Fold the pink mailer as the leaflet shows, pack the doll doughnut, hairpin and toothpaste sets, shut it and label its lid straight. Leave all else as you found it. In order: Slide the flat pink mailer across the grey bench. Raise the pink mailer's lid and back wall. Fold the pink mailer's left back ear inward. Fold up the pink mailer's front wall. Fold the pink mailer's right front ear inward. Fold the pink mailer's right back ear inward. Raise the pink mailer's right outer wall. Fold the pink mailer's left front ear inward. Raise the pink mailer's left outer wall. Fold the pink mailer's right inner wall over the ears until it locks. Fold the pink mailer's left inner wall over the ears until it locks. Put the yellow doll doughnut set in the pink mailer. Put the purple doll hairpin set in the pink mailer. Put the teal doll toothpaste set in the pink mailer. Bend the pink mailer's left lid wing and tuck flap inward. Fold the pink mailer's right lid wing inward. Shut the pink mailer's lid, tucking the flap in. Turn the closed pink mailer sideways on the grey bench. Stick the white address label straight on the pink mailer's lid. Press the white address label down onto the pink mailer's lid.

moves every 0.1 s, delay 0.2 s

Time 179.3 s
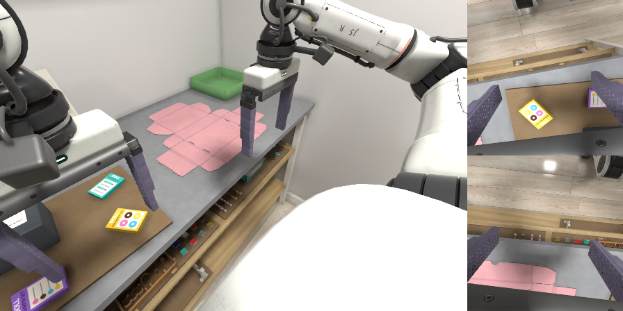C540 R518577355500600500435500424128e587533338 L454576292500600500435500424128e410519232 E451540

hold
E510502
E535507
E568514
E598520
E614523
E613523
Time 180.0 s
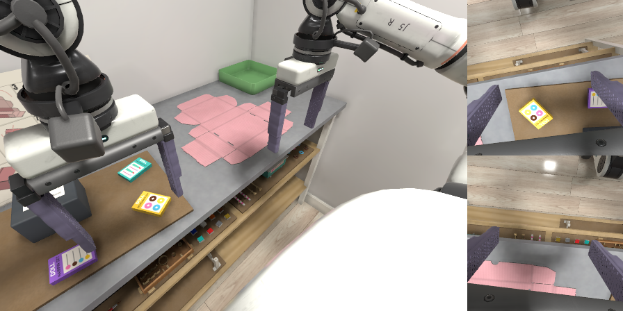C543 R547576347500600500419500442128e610532314 L470575302500600500419500441128e412518254 E465543

E593519
E559512
hold
hold
hold
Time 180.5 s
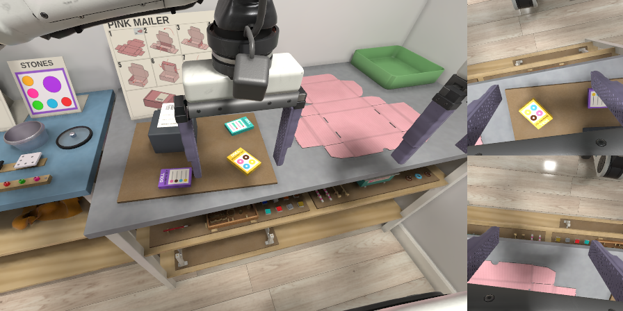C548 R593575316500600500401500483128e635531258 L504573309500600500401500483128e431516292 E491549

hold
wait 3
B496500495
B489500486
B481500474
B473501463
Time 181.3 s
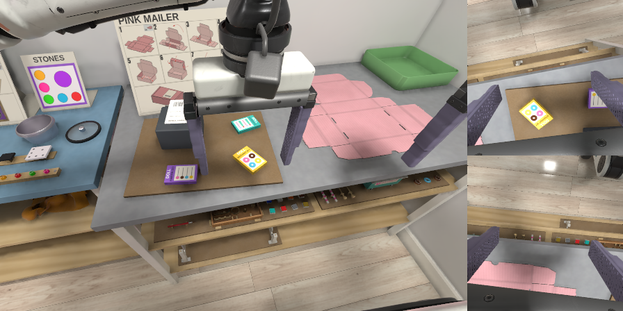C548 R594575315500600500401500484128e636530254 L505573309500600500401500484128e433516292 E491549

R501500499 B466502454
R501499498 L501499499 B459502446
B454502439
R501500499 B450503433
B446504428
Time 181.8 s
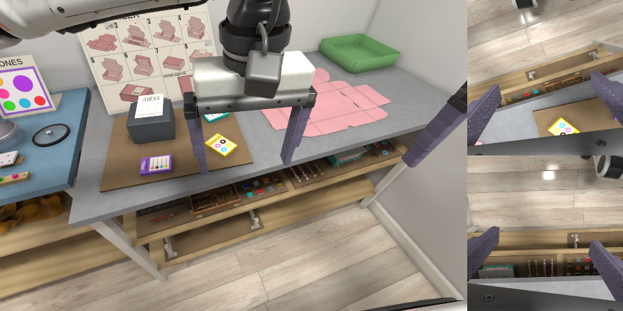C548 R594575315500600500401500484128e637531250 L505573309500600500401500484128e435516291 E491549

L500500500 B444504425
B443504423
B444504424
B445504426
B448504430
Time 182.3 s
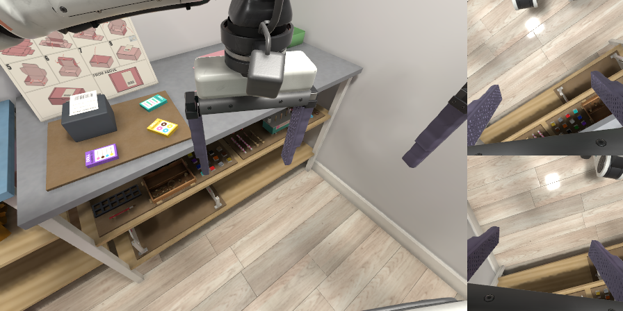C548 R594575315500600500401500484128e637531249 L505573309500600500401500484128e435516291 E491549

B452503435
B457502441
B462502449
L499500500 B468501458
B476501467
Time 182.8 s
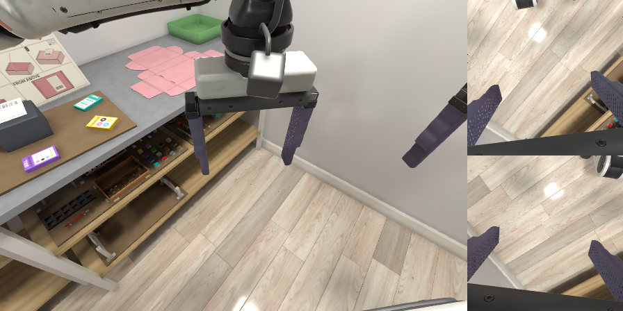C548 R594575315500600500401500484128e636531252 L505573309500600500401500484128e434516292 E491549

R499500501 L499501501 B484501478
B492500489
R498500502 L498501501 B501499496
B511500495
R500501501 B521500491
